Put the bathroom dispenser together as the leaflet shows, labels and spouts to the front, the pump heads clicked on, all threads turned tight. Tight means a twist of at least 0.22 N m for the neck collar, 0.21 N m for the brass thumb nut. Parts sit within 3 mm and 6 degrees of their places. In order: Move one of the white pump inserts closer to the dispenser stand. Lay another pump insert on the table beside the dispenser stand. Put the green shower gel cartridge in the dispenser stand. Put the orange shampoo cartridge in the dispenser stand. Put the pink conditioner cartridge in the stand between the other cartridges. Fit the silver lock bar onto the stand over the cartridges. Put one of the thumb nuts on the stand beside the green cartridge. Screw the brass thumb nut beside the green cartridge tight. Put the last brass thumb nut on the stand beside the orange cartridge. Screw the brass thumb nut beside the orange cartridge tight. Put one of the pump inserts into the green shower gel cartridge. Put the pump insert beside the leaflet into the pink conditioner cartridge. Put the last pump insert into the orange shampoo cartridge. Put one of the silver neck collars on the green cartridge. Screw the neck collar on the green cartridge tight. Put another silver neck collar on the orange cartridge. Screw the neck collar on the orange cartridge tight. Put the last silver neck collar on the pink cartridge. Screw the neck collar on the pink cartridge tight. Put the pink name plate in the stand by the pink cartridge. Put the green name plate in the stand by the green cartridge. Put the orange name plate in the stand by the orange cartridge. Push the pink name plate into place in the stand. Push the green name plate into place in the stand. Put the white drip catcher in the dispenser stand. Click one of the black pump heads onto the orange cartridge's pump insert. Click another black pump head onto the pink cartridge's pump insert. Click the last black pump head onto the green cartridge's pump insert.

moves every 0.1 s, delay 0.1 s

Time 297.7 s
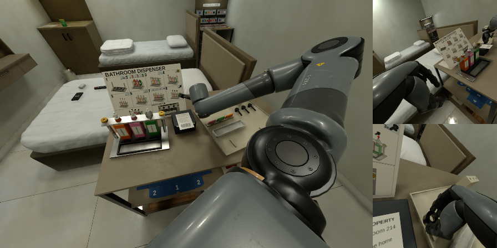C548 R520622379500600500549500587025t516520623i525563624m506561624r487541559e583533325 L342568286534594505485511402012t517474624i525433625m506456575r487460566e379549199 E462548

R458463487500478500500
R457464486499478500500
R455466486499477500500r500501499
R453469487500477500500e486490508
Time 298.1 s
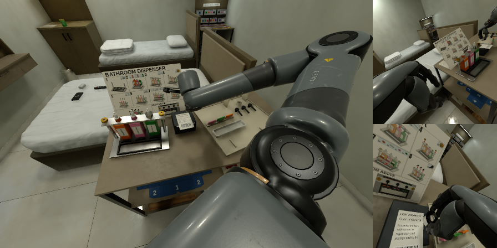C548 R501606373501600500516500599025t516520623i525563624m506561624r487542558e582530325 L342568286534594505485511402012t517474624i525433625m506456575r487460566e378549199 E462548

R451471486500478500500e482489510
R450474485500478501500e478491511
R449477485500477501500e477491511
R449479485499477500500e473490512
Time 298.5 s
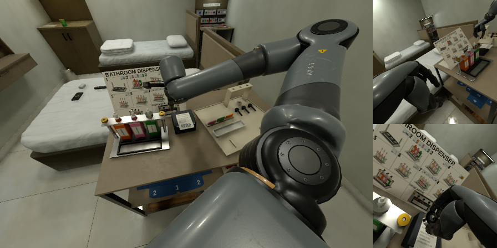C548 R479594367501600500482500598025t516520623i525563624m506561624r487542557e574526329 L343569286534594505485511402012t517474624i525433625m506456575r487460566e379549198 E462548

R448482485499478500500e470491512
R446487485500478501500e467491511
R445491484500477501500
R444494483500477501500
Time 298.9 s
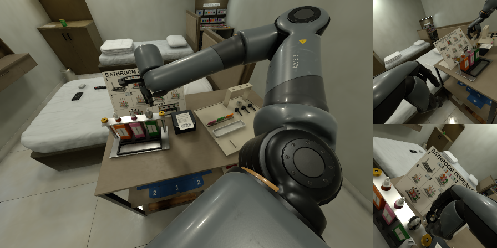C548 R456587360501600500449501586025t516520623i525563624m506561624r487542557e561522334 L343568286534594505485511402012t517474624i525433625m506456575r487460566e379549198 E462548

R445499484500478501500
R446502485500478501500
R448503485500479501500e460503505
R459507488500484501500e467502502
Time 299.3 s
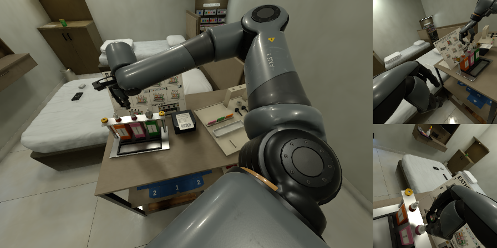C548 R431586353501600500423501564025t516520623i525563624m506561624r487542557e543522338 L343569286534594505485511402012t517474624i525433625m506456575r487460566e379549198 E462548

R473512493500490501500
R487511497500495501500
hold
hold
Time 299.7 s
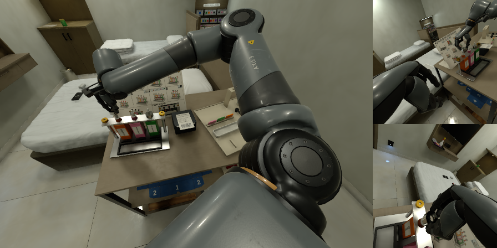C548 R421590350501600500415501552025t516520623i525563624m506561624r487542557e532524339 L343569286534594505485511402012t517474624i525433625m506456575r487460566e379549198 E462548

hold
R500500500500500500500
hold
hold
